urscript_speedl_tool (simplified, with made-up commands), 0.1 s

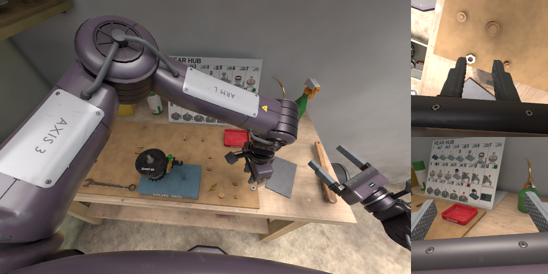R 356 408 258, -44 0 90, 90 0 44, 110. L 148 513 252, -1 100 0, -19 0 98, 32. Base. Camera 623, 0 78 63, 100 0 0

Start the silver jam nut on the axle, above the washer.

right: speedl(in_tool([0.000, 0.000, 0.000, 0.00, 0.00, 0.00]), a=5)
right: rq_move(0)
left: speedl(in_tool([-0.092, -0.055, 0.153, -0.04, -0.03, 0.14]), a=5)
left: rq_move(182)
set_base([0.000, 0.000, 0.00])
